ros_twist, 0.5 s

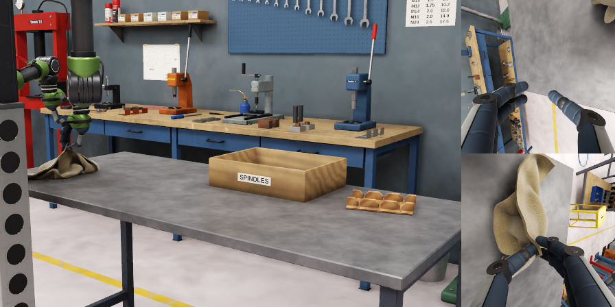R 283 130 116, -5 57 -82, -8 82 57, 0, tips 0 -8 146, 12 5 147, -12 6 148. L 434 278 191, 65 -17 -74, -72 19 -67, 32, tips 0 25 145, 12 -24 147, -12 -24 146. Base. Camera -1070 -1598 458, 80 58 -17, 59 -81 0

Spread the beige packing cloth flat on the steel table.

right_twist: {linear: {x: 0.083, y: -0.012, z: 0.098}, angular: {x: 0.19, y: -0.04, z: -0.41}}
right_gripper: {position: 0.000}
right_thumb: {thumb_x: 0.000, thumb_y: 0.000, thumb_z: 0.000}
right_index: {index_x: 0.000, index_y: 0.000, index_z: 0.000}
right_middle: {middle_x: 0.000, middle_y: 0.000, middle_z: 0.000}
left_twist: {linear: {x: 0.000, y: 0.000, z: 0.000}, angular: {x: 0.00, y: 0.00, z: 0.00}}
left_gripper: {position: 0.032}
left_thumb: {thumb_x: 0.000, thumb_y: 0.000, thumb_z: 0.000}
left_index: {index_x: 0.000, index_y: 0.000, index_z: 0.000}
left_middle: {middle_x: 0.000, middle_y: 0.000, middle_z: 0.000}
cmd_vel: {linear: {x: 0.000, y: 0.000}, angular: {z: 0.000}}
